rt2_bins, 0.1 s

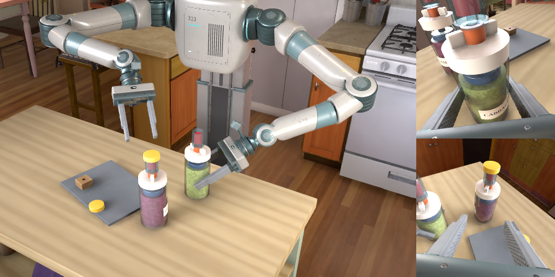R 677 21 203, 61 51 -61, 64 -77 0, 72. L 630 179 65, 57 -67 -47, -76 -65 0, 79. Base. Camera 1689 635 887, -80 -31 -51, -38 92 3

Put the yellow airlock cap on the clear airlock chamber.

0 136 117 116 128 128 122 112 128 128 128 128 128 128 104 128 128 128
